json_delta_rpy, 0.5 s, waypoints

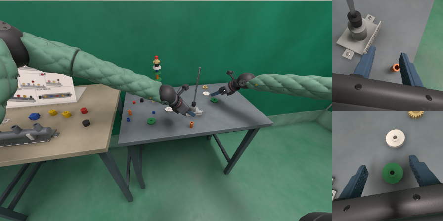R 831 -496 74, 63 33 -71, 46 -89 0, 76. L 648 -246 92, 16 -69 -71, -97 -22 0, 44. Camera 145 -20 545, 76 -13 -64, -18 -98 0

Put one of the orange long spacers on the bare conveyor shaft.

{"right": {"position": {"x": 0.7, "y": 0.4, "z": -0.6}}, "left": {"position": {"x": -33.2, "y": -2.7, "z": -21.8}, "rotation": {"roll": 0.0, "pitch": 0.3, "yaw": -0.2}}}
